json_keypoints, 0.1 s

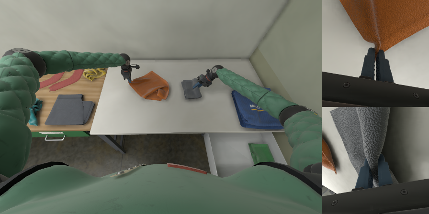R 820 -280 858, 0 56 -83, 0 -83 -56, 10. L 875 254 874, 0 0 -100, -100 0 0, 5. Base. Head 0 58. Camera 137 -2 1674, 52 0 -85, 0 -100 0
{"right": {"points": [820.2, -347.2, 957.3, 820.1, -267.2, 866.6, 820.1, -292.2, 849.6]}, "left": {"points": [874.8, 254.0, 994.2, 862.4, 254.1, 874.2, 887.4, 254.1, 874.2]}, "base": [0.0, 0.0, 0.000], "head": [0.001, 1.013]}

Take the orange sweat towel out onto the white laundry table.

{"right": {"points": [819.5, -326.4, 987.4, 819.3, -258.2, 887.9, 819.3, -281.0, 875.6]}, "left": {"points": [874.7, 253.9, 994.3, 861.8, 254.0, 874.3, 887.9, 254.0, 874.3]}, "base": [-0.1, -0.1, 0.000], "head": [0.002, 1.013]}
